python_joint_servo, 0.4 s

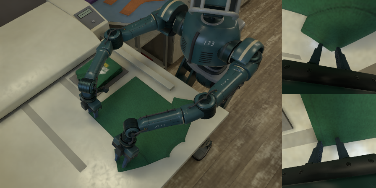R joints 85 25 -86 54 -97 86 -151, 623 -215 917, 6 -1 -100, 0 100 -1, 35. L joints 88 4 -98 38 81 -64 39, 701 77 927, 40 -1 -92, -1 100 -1, 35. Torso joints 387. Base. Camera 928 500 2040, -39 -45 -80, -71 71 -5
right.servo_j([1.478, 0.428, -1.509, 0.935, -1.692, 1.495, -2.631])
right.gripper.move(0.035)
left.servo_j([1.539, 0.067, -1.706, 0.670, 1.412, -1.125, 0.677])
left.gripper.move(0.035)
torso.move(0.387)
base.move(0.000, 0.000, 0.000)

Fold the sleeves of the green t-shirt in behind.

right.servo_j([1.468, 0.423, -1.512, 0.925, -1.695, 1.485, -2.636])
left.servo_j([1.528, 0.061, -1.706, 0.658, 1.408, -1.116, 0.673])
